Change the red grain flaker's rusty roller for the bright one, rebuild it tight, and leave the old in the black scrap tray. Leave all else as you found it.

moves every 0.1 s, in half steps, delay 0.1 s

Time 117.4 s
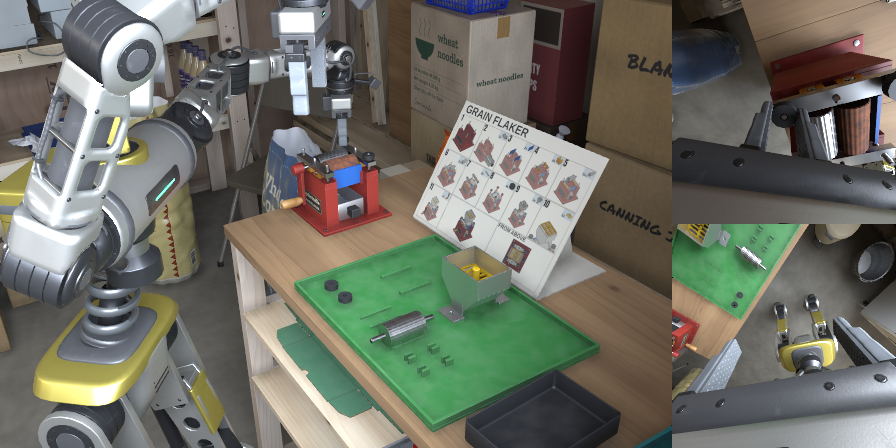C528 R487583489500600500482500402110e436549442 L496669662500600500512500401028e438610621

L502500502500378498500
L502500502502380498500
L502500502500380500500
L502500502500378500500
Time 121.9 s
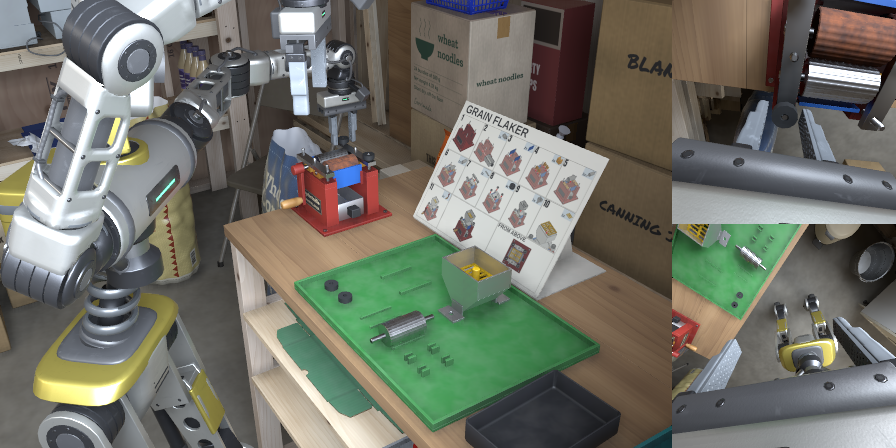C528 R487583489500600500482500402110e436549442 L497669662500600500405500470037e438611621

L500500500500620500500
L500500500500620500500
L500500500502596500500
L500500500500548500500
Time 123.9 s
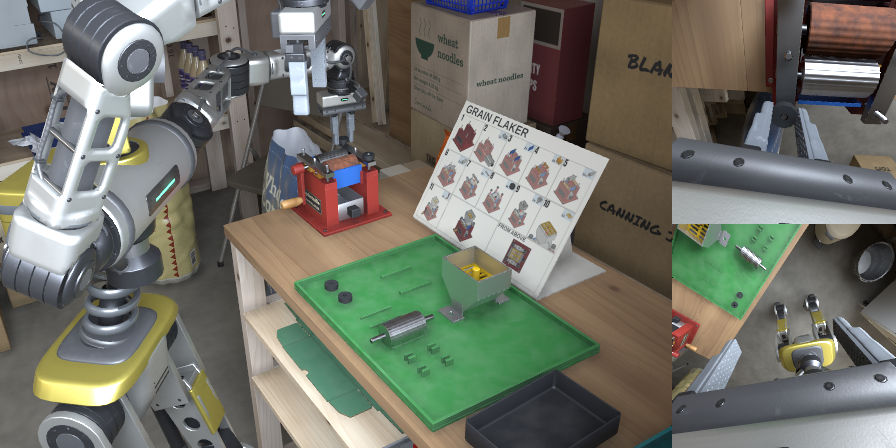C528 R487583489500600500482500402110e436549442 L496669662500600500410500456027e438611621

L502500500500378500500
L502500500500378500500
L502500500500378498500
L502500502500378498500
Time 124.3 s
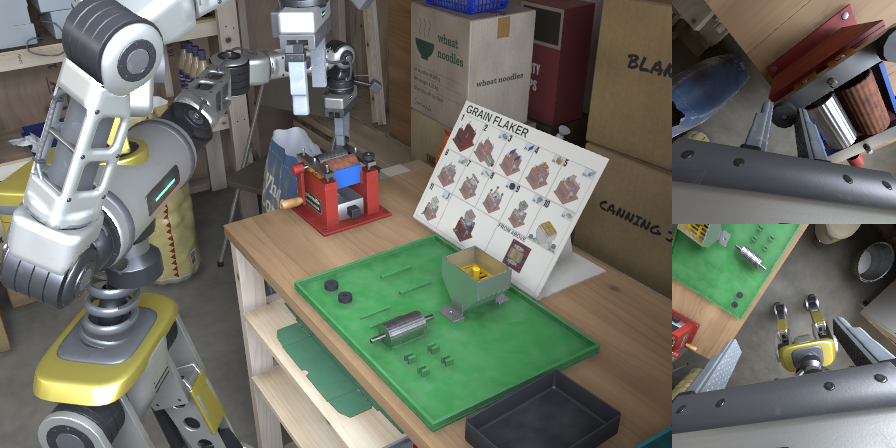C528 R487583489500600500482500402110e436549442 L496669662500600500478500402027e438611621

L502500502500380498500
L502500502500378500500
L502500502500378500500
L502500502500378498500
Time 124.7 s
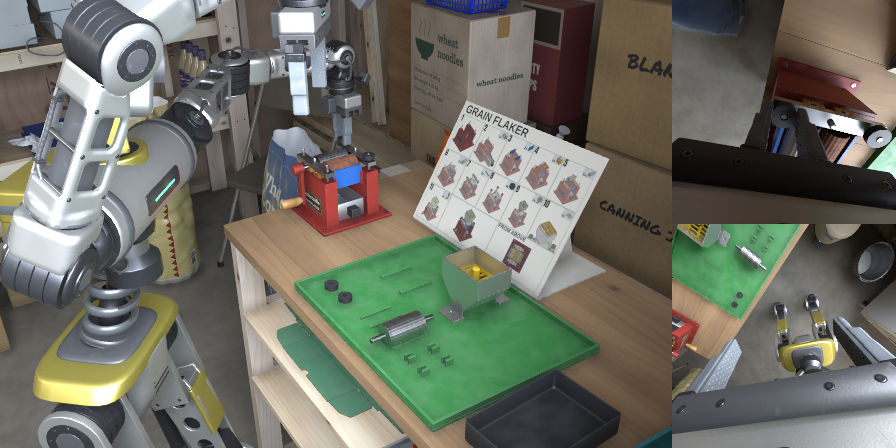C528 R487583489500600500482500402110e436549442 L496669662499600500562500422027e438610621

L502500502502378498500
L502500502502378500500e498506502
L502500502500378500500
L500500502500378498500
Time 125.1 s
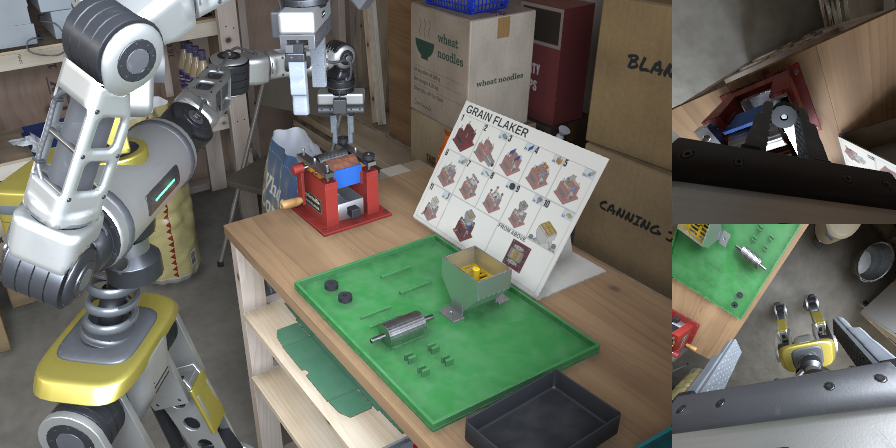C528 R487583489500600500482500402110e436549442 L497669662500600500600500500027e438610621

L500500502500378500500
L500500502500378500500
L500500502500378500500
L500500502500378500500
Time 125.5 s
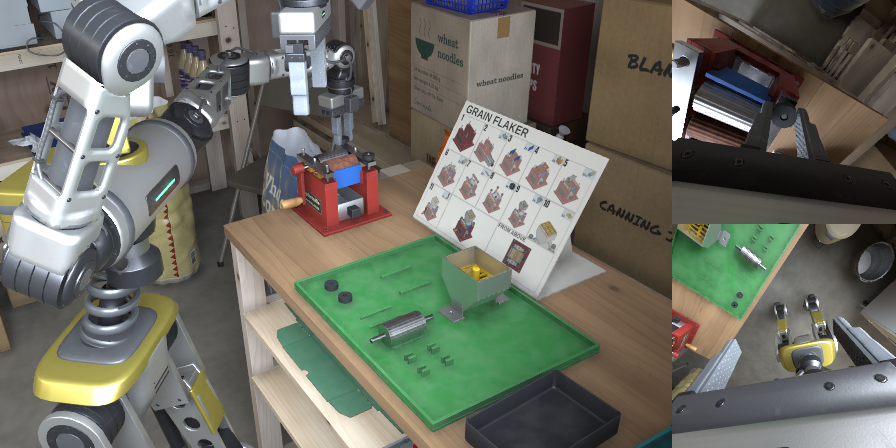C528 R487583489500600500482500402110e436549442 L497669662500600500563500578027e438611621

L500500502500378500500
L500500502500378500500
L500500502500406500500
L500500500500452500500
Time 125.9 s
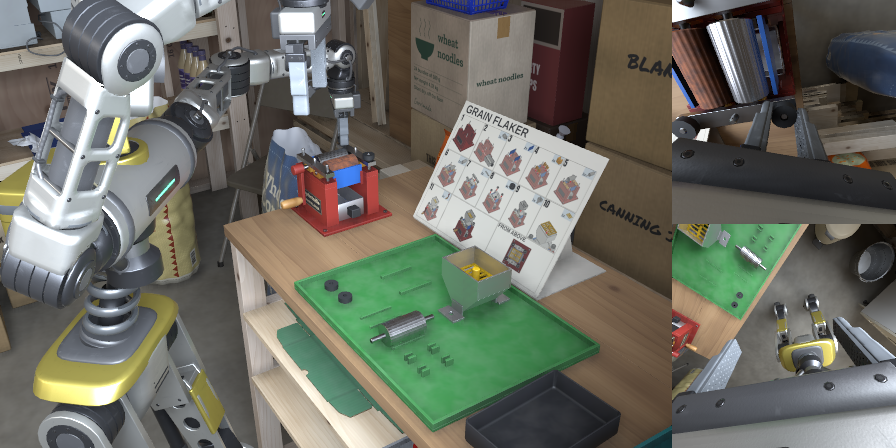C528 R487583489500600500482500402110e436549442 L497669662500600500480500598027e438610621

hold
hold
hold
L500500500500500500510
hold
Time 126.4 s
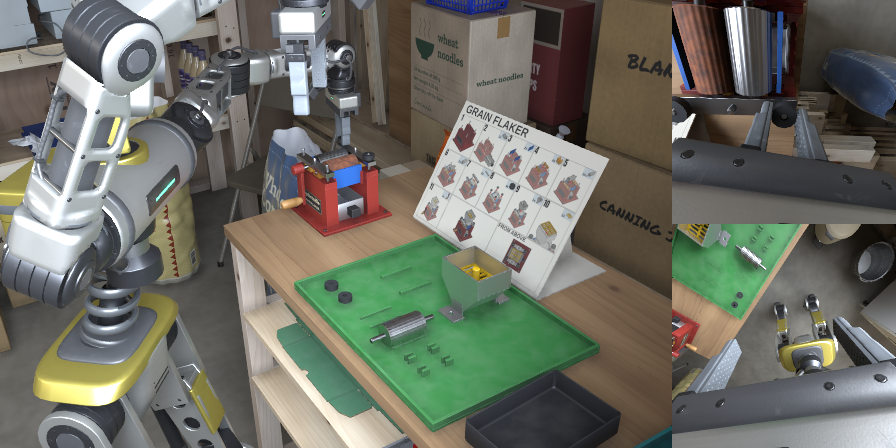C528 R487583489500600500482500402110e436549442 L497669662500600500468500595027e438610621

hold
hold
L500500500500528500500
L500500500500576500500
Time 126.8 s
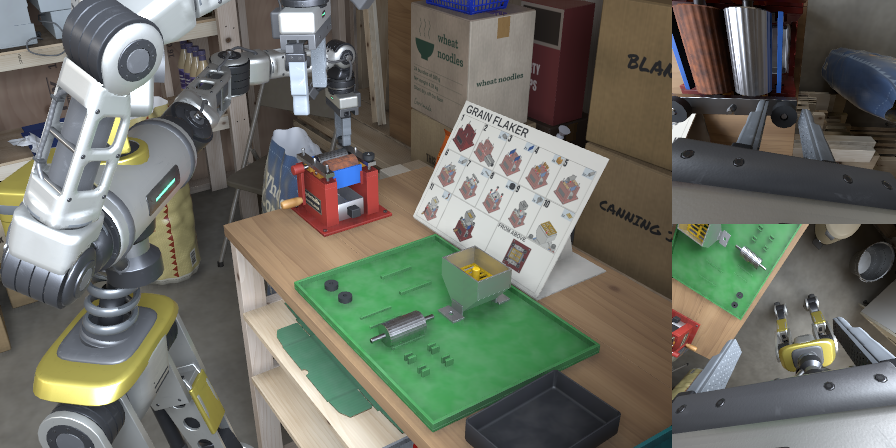C528 R487583489500600500482500402110e436549442 L497669662500600500468500595037e438610621

L500500500500610500500
L500500500500620500500
L500500500500620500500
L500500500502622500500
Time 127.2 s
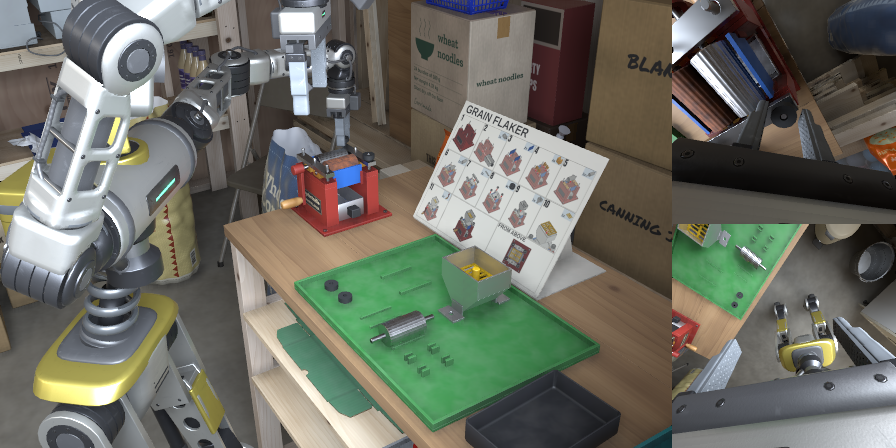C528 R487583489500600500482500402110e436549442 L497669662500600500536500593037e438610621

L500500500502622500500
L500500500500622500500
L500500502500622500500
L500500500500622500500e500506502
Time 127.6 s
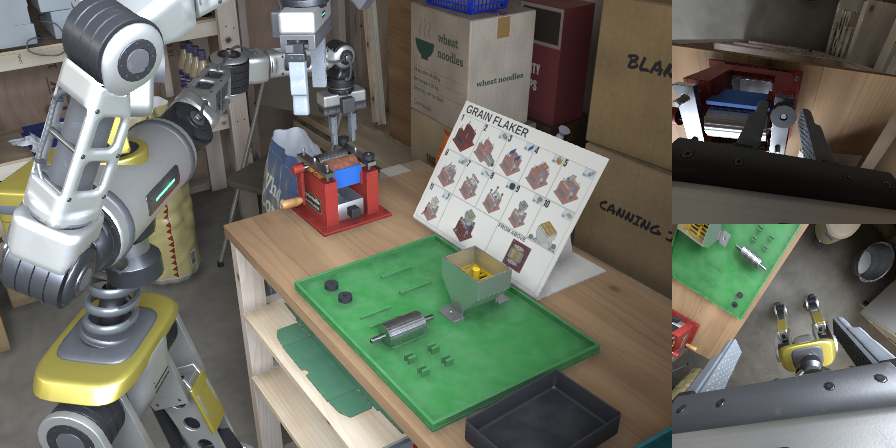C528 R487583489500600500482500402110e436549442 L497669662500600500595500530037e438610621

L500498500500622500500
L500500500500622500500
L500500500502620500500
L500500500502620500500
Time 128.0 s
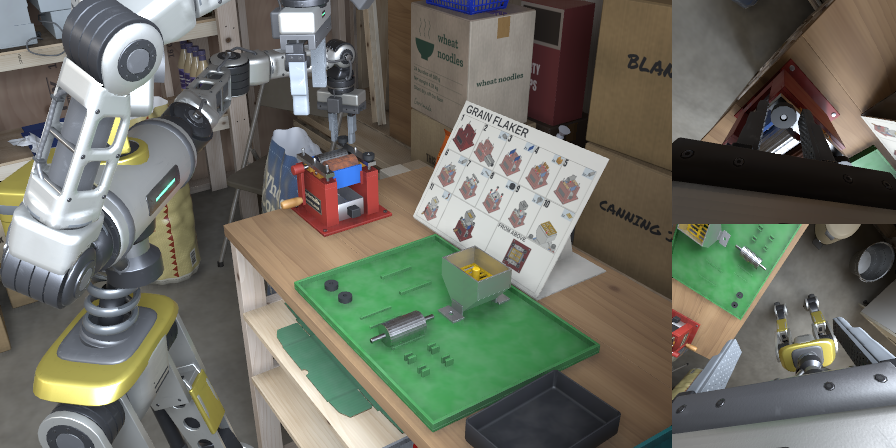C528 R487583489500600500482500402110e436549442 L497669662500600500583500444037e438611621

L500500500500622500500
L500500500500622500500
L500500500500622500500
L500500500500622502500
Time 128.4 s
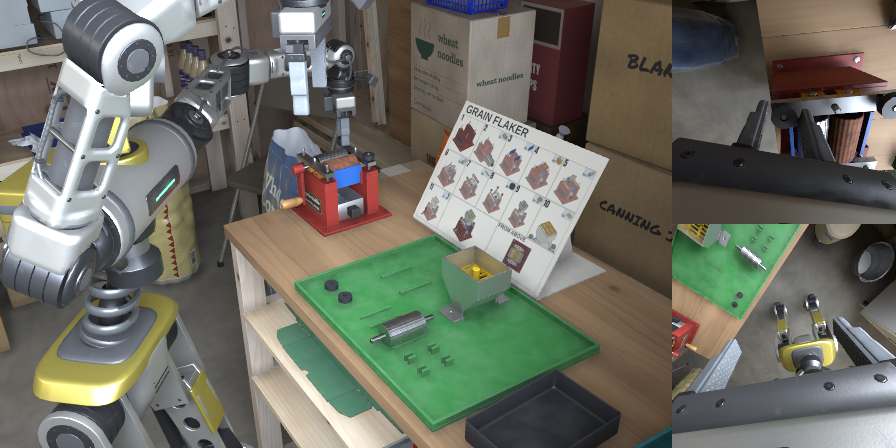C528 R487583489500600500482500402110e436549442 L497669662500600500508500400037e437610621

L500500500500622500500
L500500500500622500500
L500500500500622500500
L500500500500622500500
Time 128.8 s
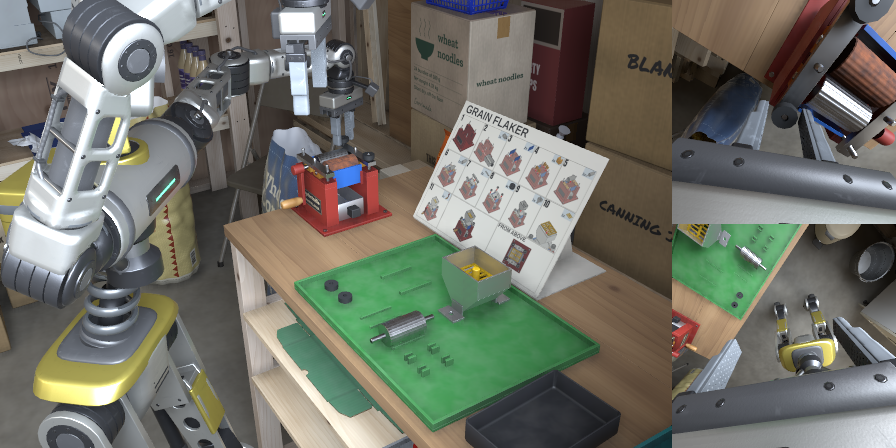C528 R487583489500600500482500402110e436549442 L497669662500600500427500431037e438610621

L500500500500622500500
L500500500502622500500
L500500500500622500500e498506500
L500500500500620500500
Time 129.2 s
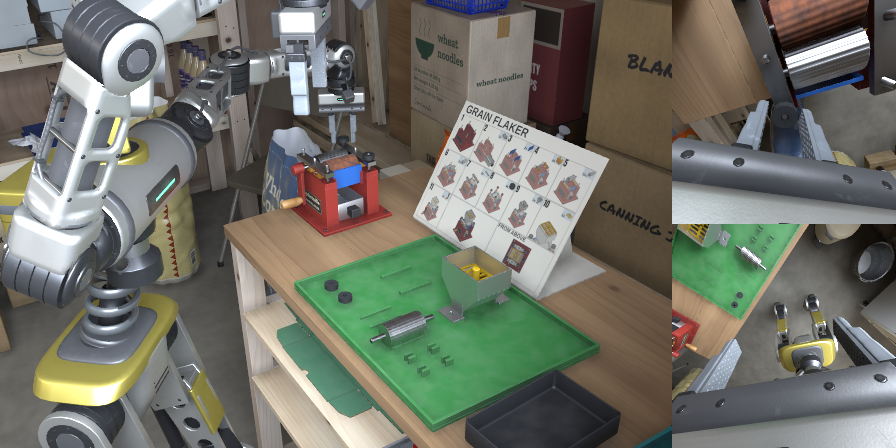C528 R487583489500600500482500402110e436549442 L497669662500600500401500514037e438610621

L500500500500594500500
L498500500500548502500
hold
L502502500500500500500
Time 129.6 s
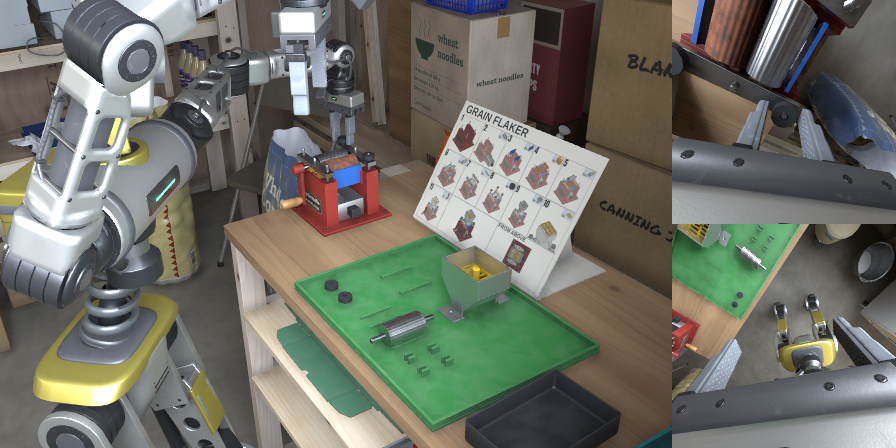C528 R487583489500600500482500402110e437549442 L497669662500600500430500572037e438611621

hold
L500500500
L500500500500500500463
hold
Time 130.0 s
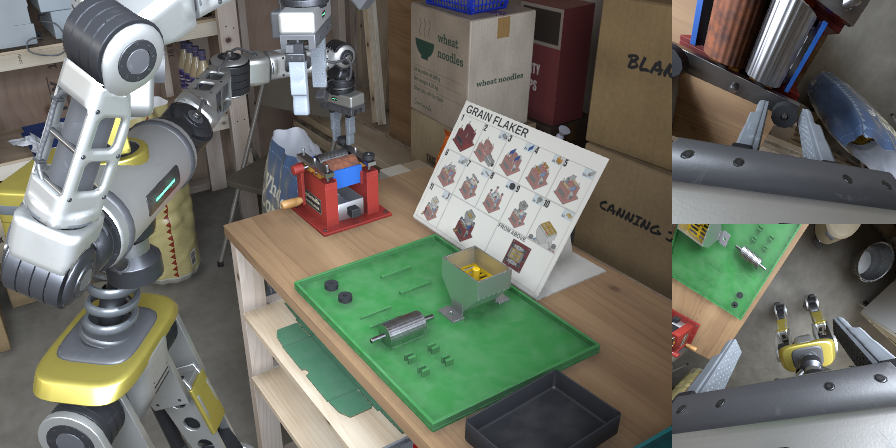C528 R487583489500600500482500402110e436549442 L497669662500600500430500572037e438611621

L500500500
hold
L500500500500474500500
L500500500500426500500
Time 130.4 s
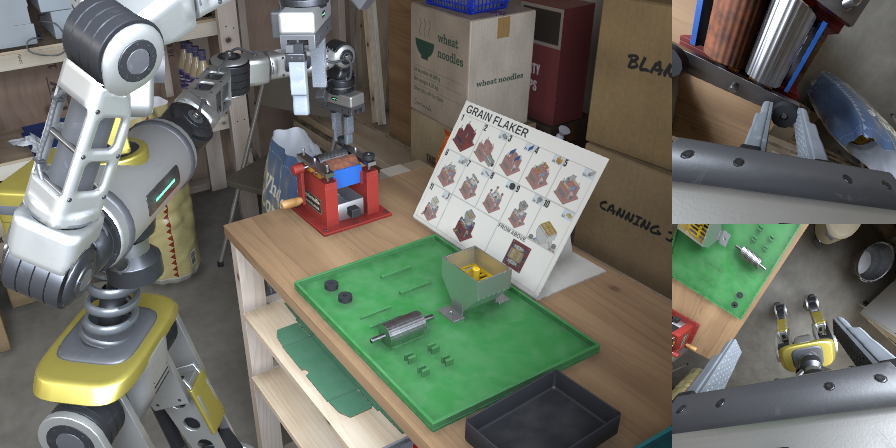C528 R487583489500600500482500402110e436549442 L497669662500600500430500572027e438611621

L500500500500390500500
L500500500500380500500
L500500500500378500500
L500500500500378500500
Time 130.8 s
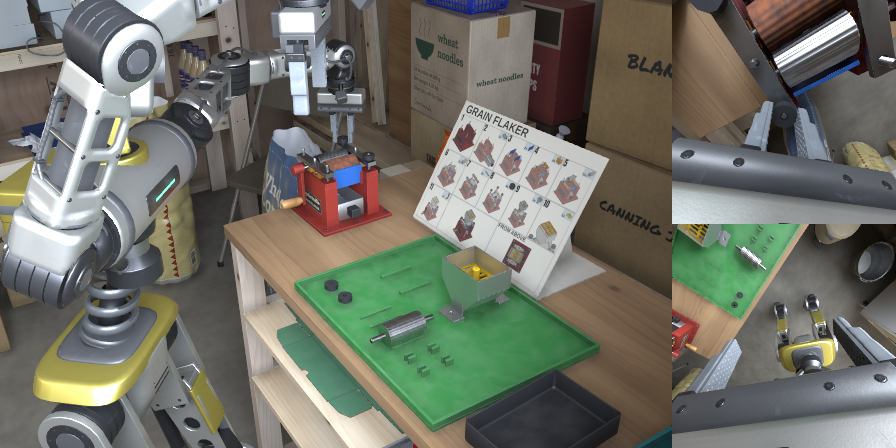C528 R487583489500600500482500402110e436549442 L497669662500600500401500511027e438611621

L502500500500378500500
L502500500500378500500
L502500500500378498500
L502500500500378498500
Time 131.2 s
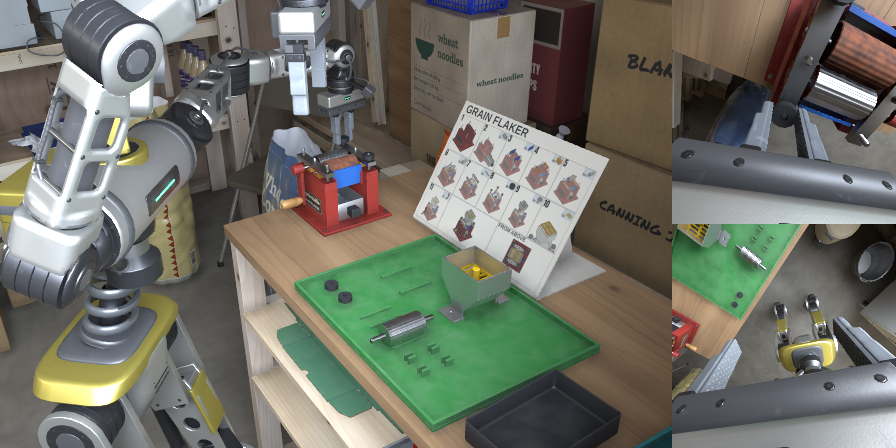C528 R487583489500600500482500402110e436549442 L496669662500600500429500429027e438611621

L502500500500378500500
L502500502500378500500e498508500
L502500502500378500500
L502500502500378500500
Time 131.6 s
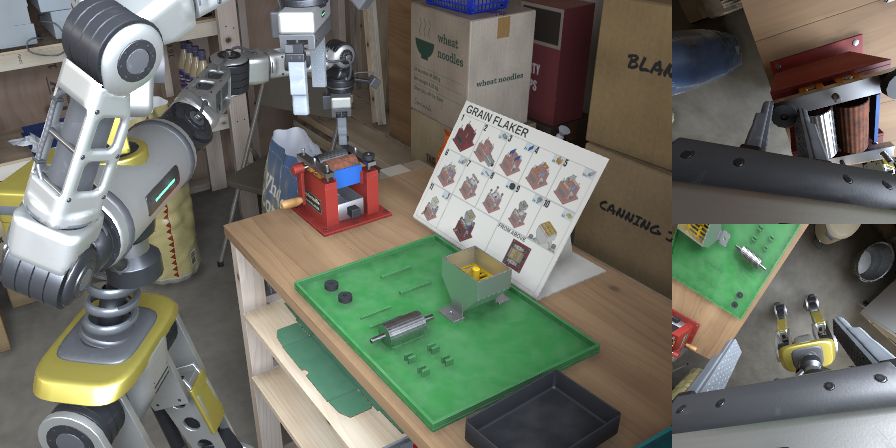C528 R487583489500600500482500402110e437549442 L496669662500600500511500401027e438611621

L502500502500378498500
L502500502502378498500
L502500502500378500500
L502500502500378500500
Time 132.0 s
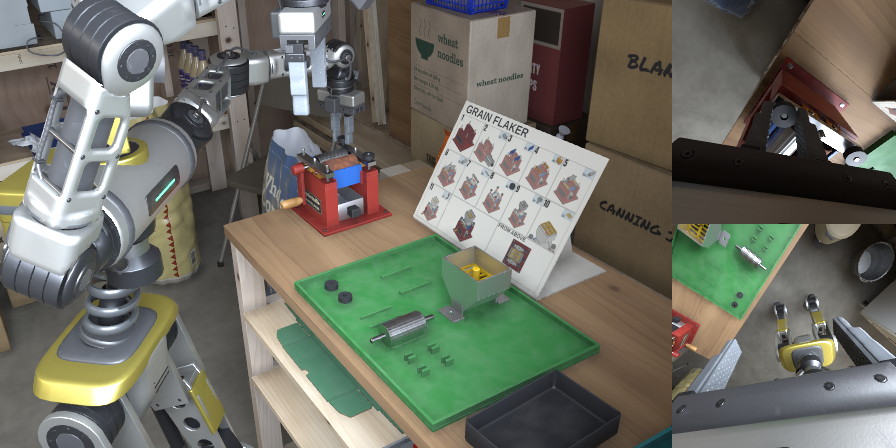C528 R487583489500600500482500402110e436549442 L496669662500600500585500447027e437610621

L502500502500378500500
L500500502502378500500
L500500502502378500500
L500500502500378500500
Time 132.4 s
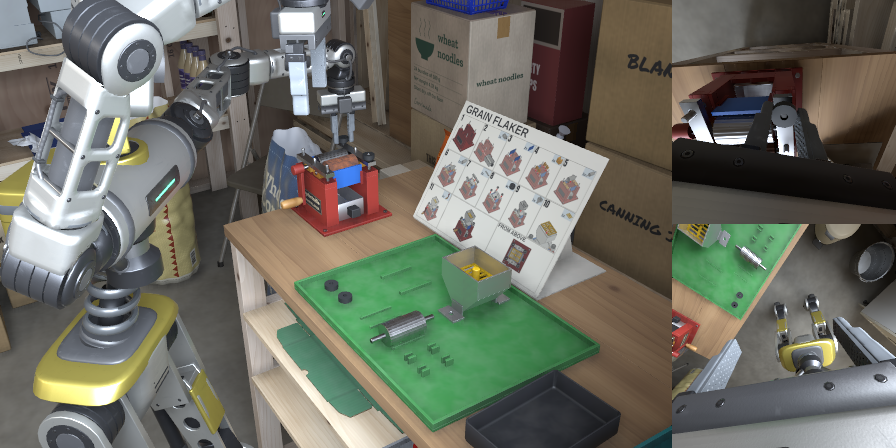C528 R487583489500600500482500402110e436549442 L497669662500600500594500533027e438610621

L500500502500378500500
L500500502500378500500
L500500502500378500500
L500500502500378500500
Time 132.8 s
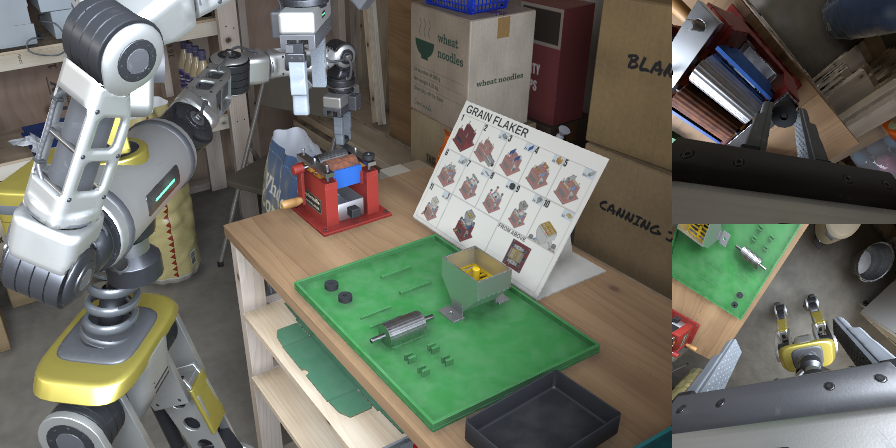C528 R487583489500600500482500402110e436549442 L497668662500600500533500594027e438610621

L500500502500406498500
L500500500500454500500
L500500500500488500500
L500500500500498500500
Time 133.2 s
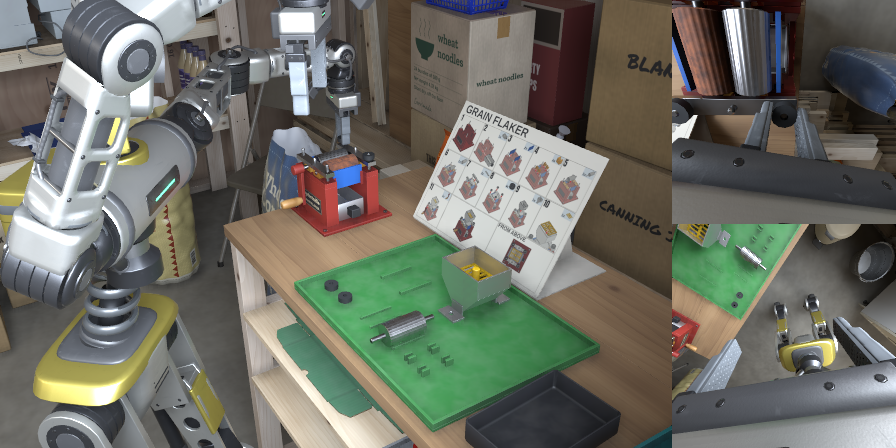C528 R487583489500600500482500402110e436549442 L497668662500600500469500595027e438610621

hold
hold
L500500500500500500510
hold
hold
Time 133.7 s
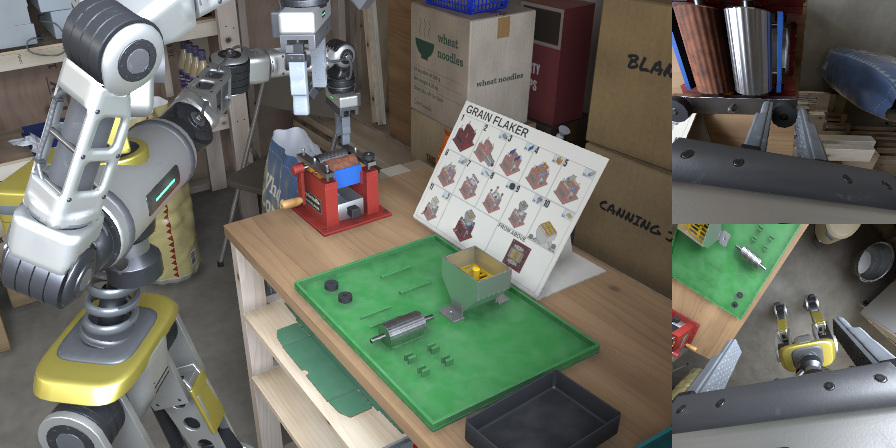C528 R487583489500600500482500402110e436549442 L497668662500600500469500595029e438610621

hold
L500500500500526500500e498504500
L500500500500572500500
L500500500500604500500
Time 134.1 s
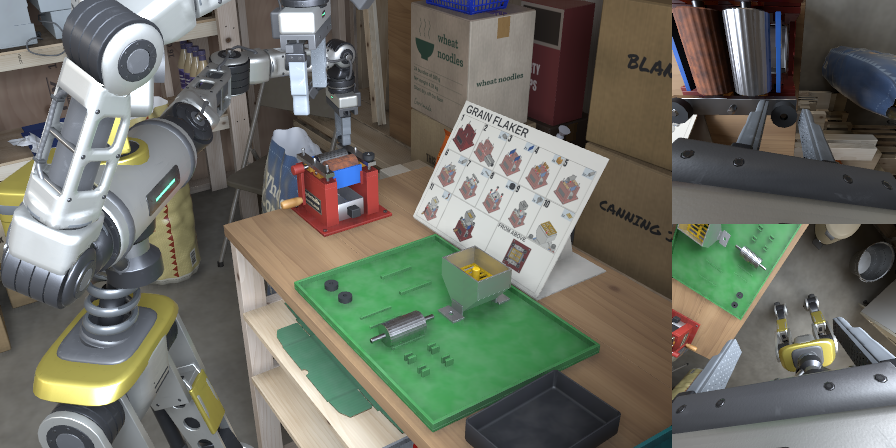C528 R487583489500600500482500402110e436549442 L497668662500600500475500597037e438610621

L500500500500614500500
L500500500500616500500
L500500500500618500500
L500500500502618500500
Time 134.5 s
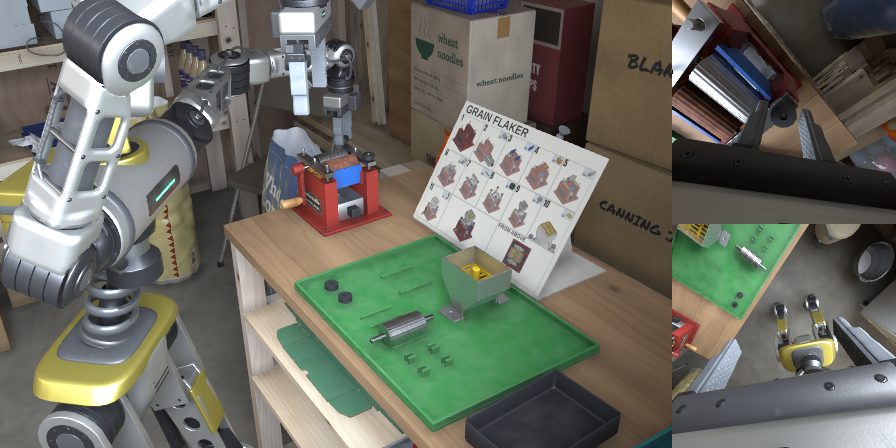C528 R487583489500600500482500402110e436549442 L497668662500600500552500585037e438610621

L500500500502616500500
L500500500500616500500
L500500500500616500500
L500500500500616500500
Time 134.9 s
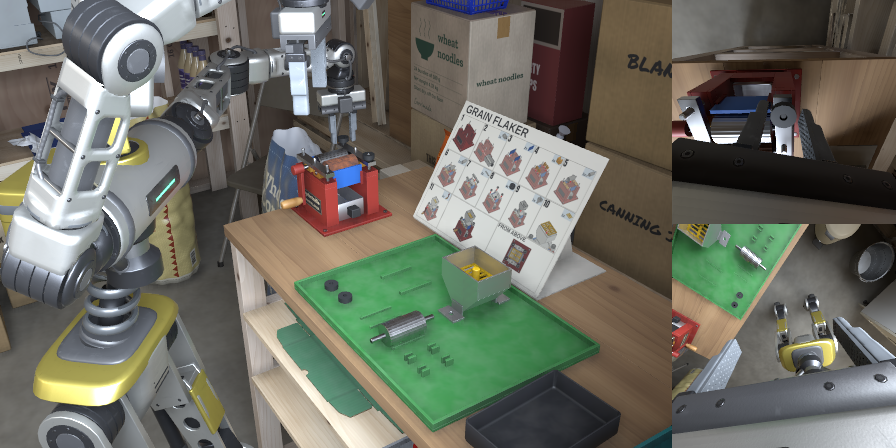C528 R487583489500600500482500402110e436549442 L497668662500600500599500516037e438610621

L500500500500616500500
L500500500500592500500e500508502
L500500500500546500500
hold
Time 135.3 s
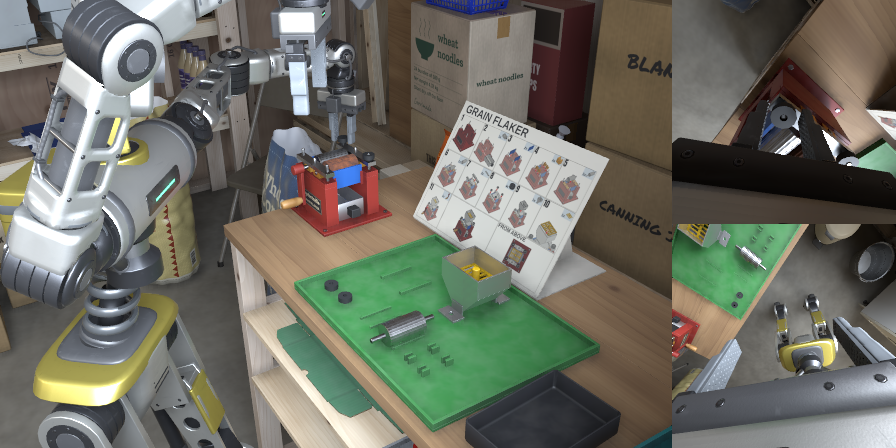C528 R487583489500600500482500402110e436549442 L497668662500600500581500441037e438610621

hold
hold
L500500500500500500463
hold
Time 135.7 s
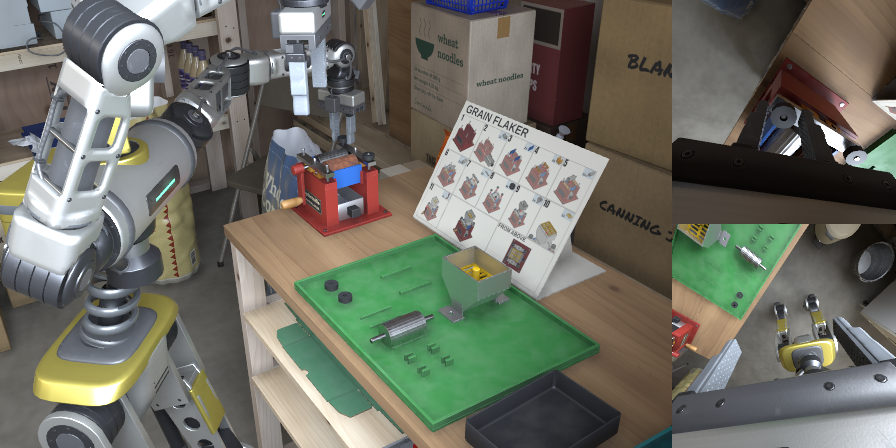C528 R487583489500600500482500402110e436549442 L497668662500600500577500436034e438611621

hold
hold
L500500500500474500500
L500500500500428500500
L500500500500396500500
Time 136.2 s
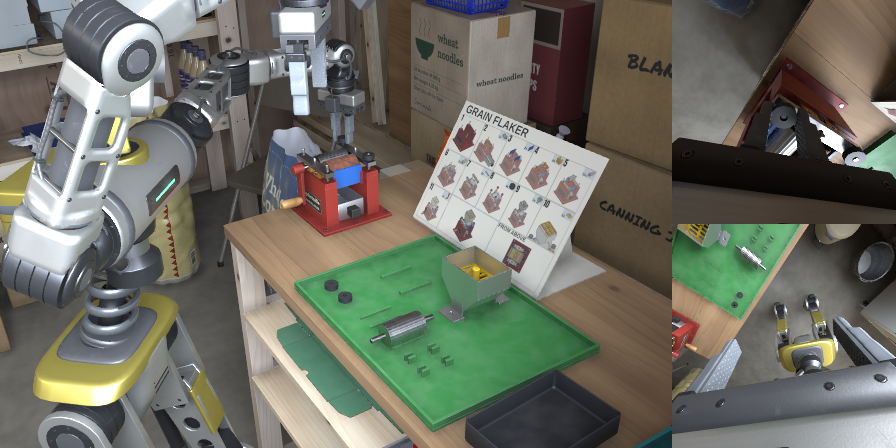C528 R487583489500600500482500402110e436549442 L497668662500600500581500442028e438611621

L500500500500386500500
L500500500500384500500
L500500500500384500500
L500500500500384500500
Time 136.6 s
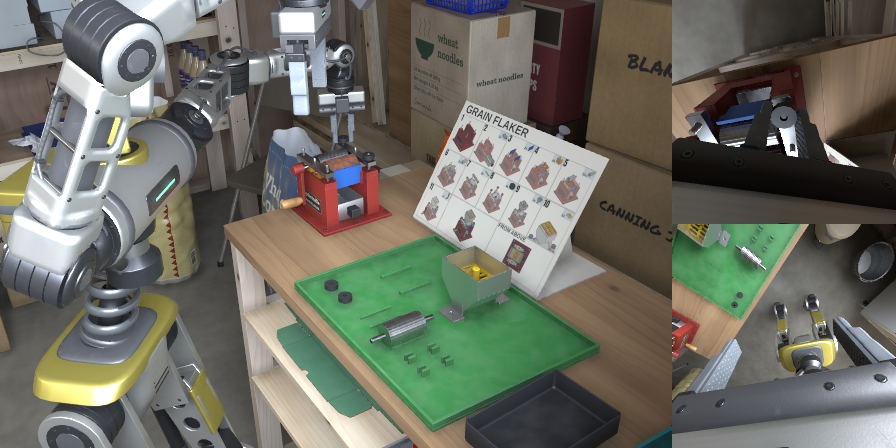C528 R487583489500600500482500402110e436549442 L497668662500600500598500518028e437610621

L502500500500384500500
L502500500500384500500
L502500500500384500500
L502496500500388500500
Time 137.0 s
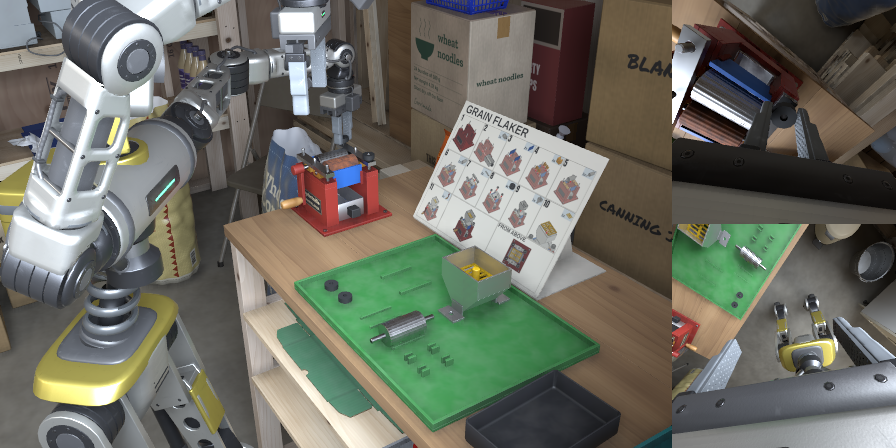C528 R487583489500600500482500402110e436549442 L496668662500600500551500586028e438610621

L502488502500396498500
L500488502500424498500
L500492500500462498500
L502496500500490500500
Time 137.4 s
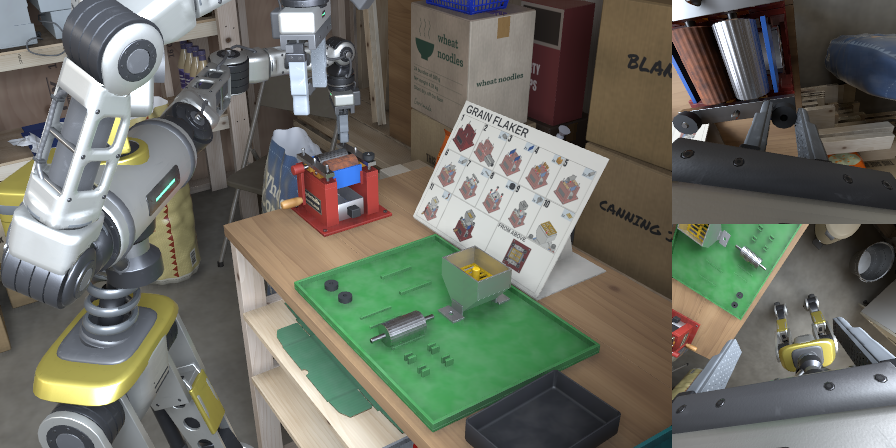C528 R487583489500600500482500402110e436549442 L497667662500600500482500598028e437609621

hold
hold
hold
L500486500500510500500
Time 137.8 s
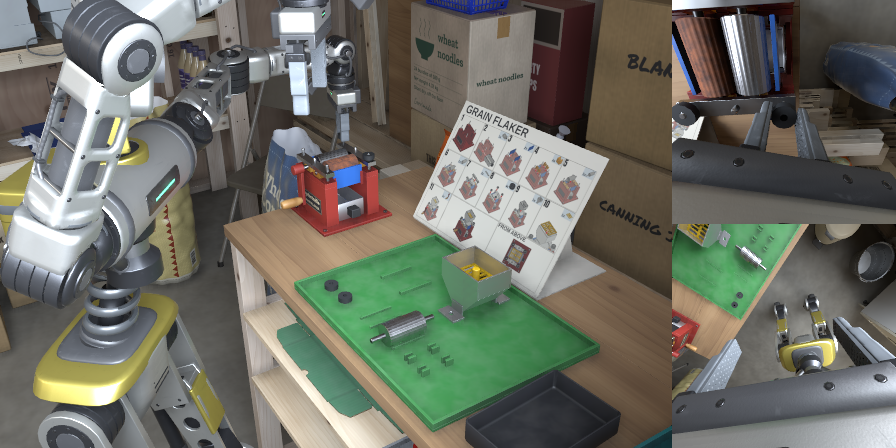C528 R487583489500600500482500402110e436549442 L497666662500600500477500597028e438610621

L501472496500524500500e496502501
L502462473500544500500e482488501
L501460447500562500500e466478502
L502472413500578500500e456466501
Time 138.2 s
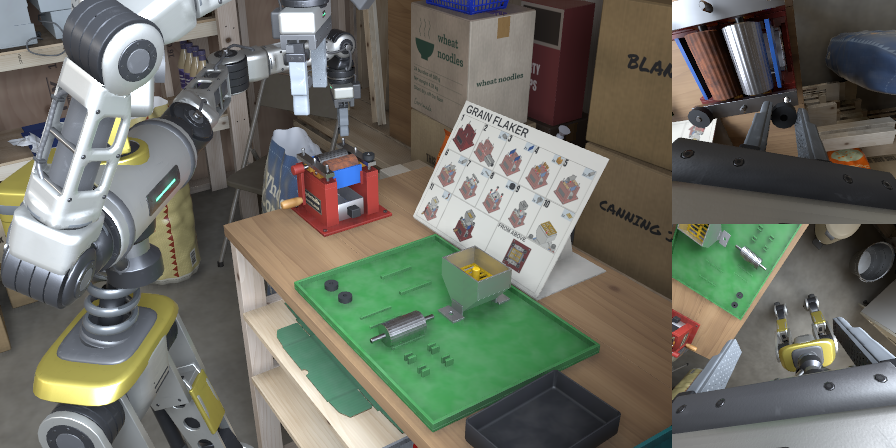C528 R487583489500600500482500402110e437549442 L497661660500600500495500600028e436609621

L503490386500586500500
L505500371498590502500
L506502367498590500500
L506506367498590500500
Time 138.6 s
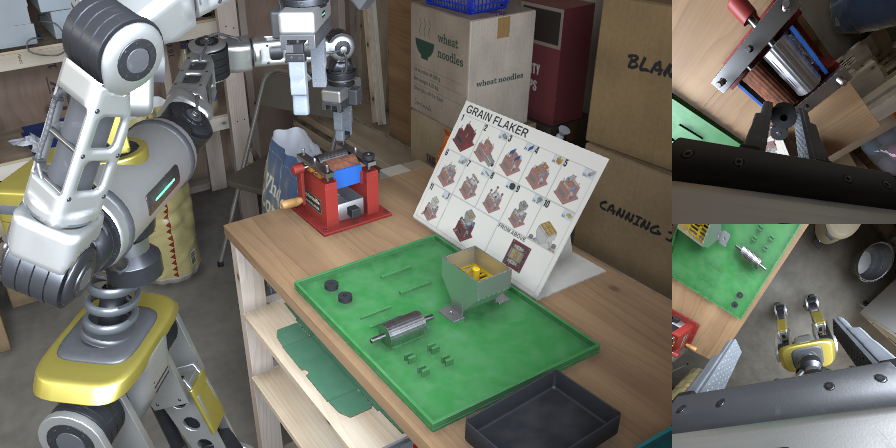C528 R487583489500600500482500402110e437549442 L497658638500600501553499585028e427602621

L504510367498592500500
L505522369498594500500
L507538373498594500500
L506552377500594502500
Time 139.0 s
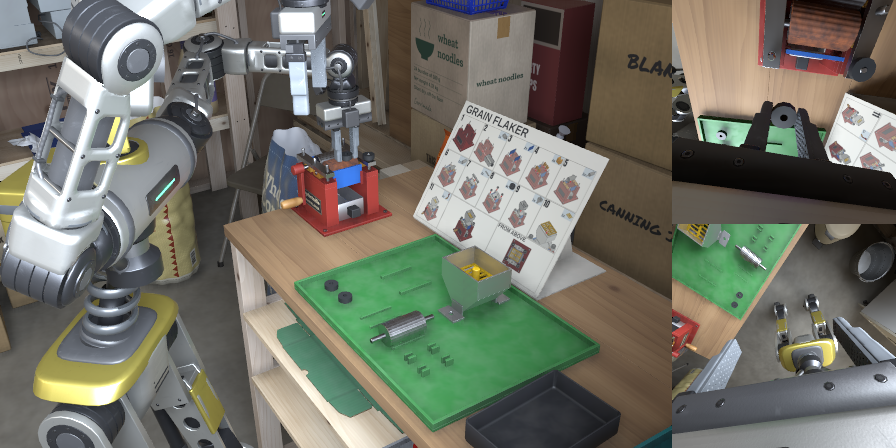C528 R487583489500600500482500402110e437549442 L498660610501600501595499532028e427601621

L507560381500592500500
L505566386498592500500
L504570390498590500500
L505572394500590500500
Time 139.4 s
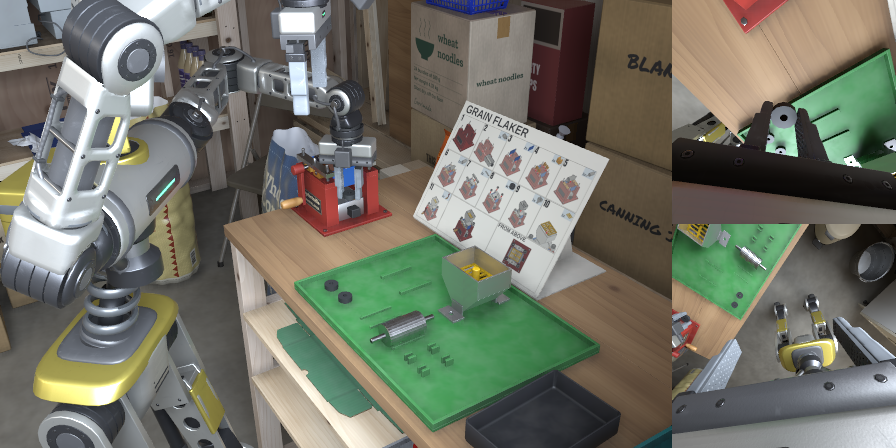C528 R487583489500600500482500402110e436548442 L499673584500600501593500464028e437610621

L505576398500590500500
L504580414500586500500
L502582439500578498500e542554475
L501578467500564498500
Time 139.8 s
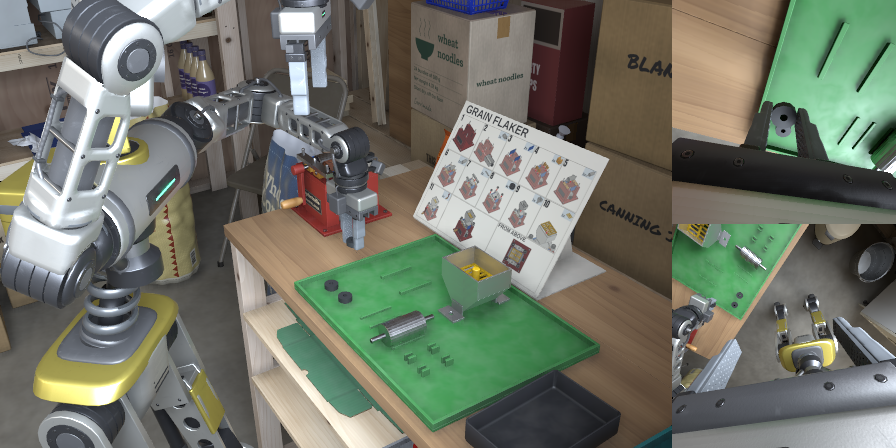C528 R487583489500600500482500402110e436548442 L500689563500600501551501414028e452627616

L500566490500550500500
L500546498498534500500
L500528500500520500500
L500512500500508500500
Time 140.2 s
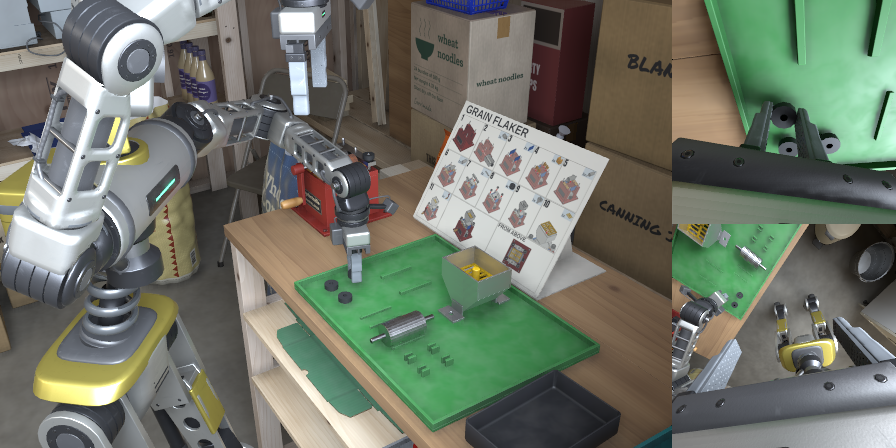C528 R487583489500600500482500402110e436549442 L500703559500600500515500401028e455633613

L500504500500502500500
hold
hold
L498502502500500500514
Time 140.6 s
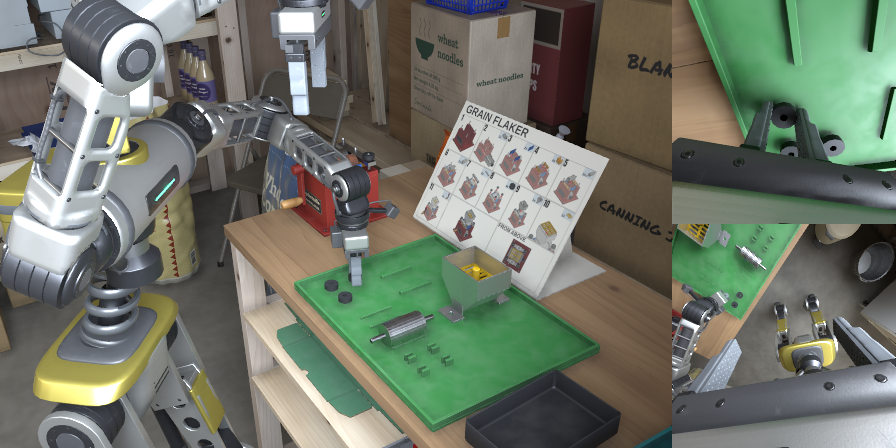C528 R487583489500600500482500402110e436549442 L500704559500600500511500401028e455633613

hold
hold
L500500500500498500500
L500494500500502500500
L502482500500512500500
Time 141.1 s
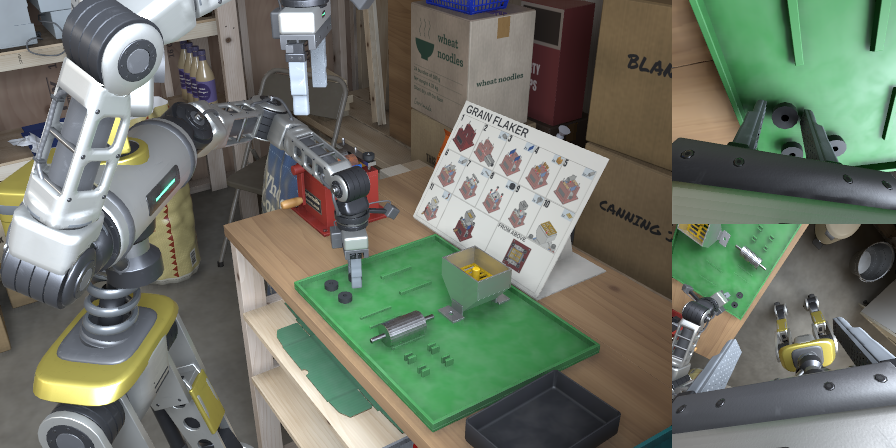C528 R487583489500600500482500402110e436549442 L500705559500600500511500401042e455633613

L502458502500526500500
L501434506500544500500
L502420526500562500500
L507416556500576502500
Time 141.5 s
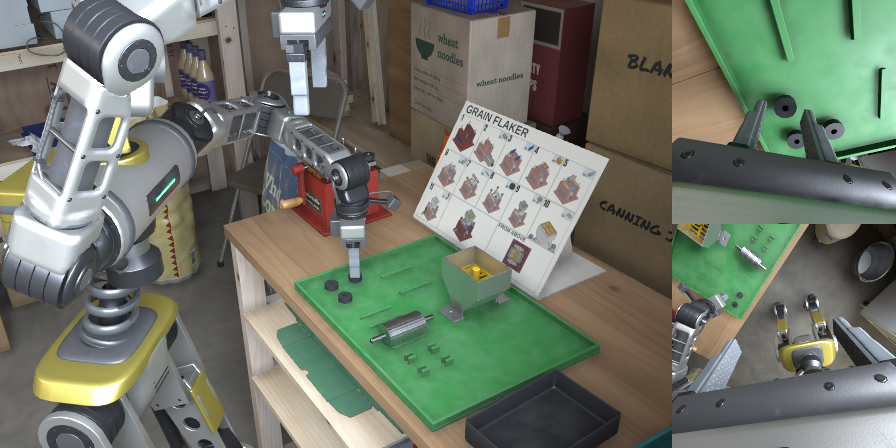C528 R487583489500600500482500402110e436549442 L500696559501600500492500400042e454630614

L511420581500582502500
L514428597500584500500
L515434603500584500500
L515434605500584500500
